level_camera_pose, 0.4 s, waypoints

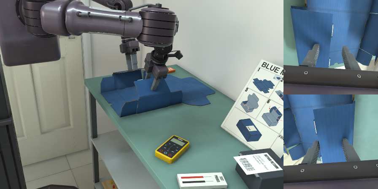R 57 499 1066, -17 93 33, 42 37 -83, 50. L -24 500 1225, 16 93 -33, 42 -37 -83, 50. Base. Camera 1470, 2 46 89, 100 -4 0
R514625516483593533542537417050 L494625556516593467542463417050 B500500500

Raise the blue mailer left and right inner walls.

R517622512485594529543533416050 L492622561515595471543468416050
